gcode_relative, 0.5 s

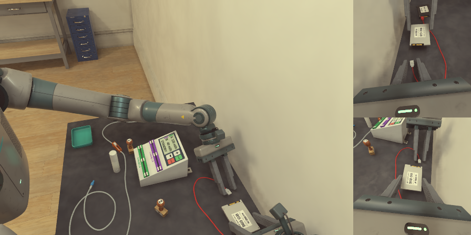R 638 -328 47, 7 70 -71, 99 -10 0, 69. L 677 -199 20, 3 -65 -76, -100 -5 0, 32. Base. Camera 304 -548 708, 36 70 -62, 89 -46 0

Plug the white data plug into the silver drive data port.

T1 G91 G1 X0.0 Y0.0 Z0.0 A0.0 B0.0 C0.0 S59.2
T2 G91 G1 X0.0 Y0.6 Z-1.0 A0.0 B0.0 C0.0 S0.0
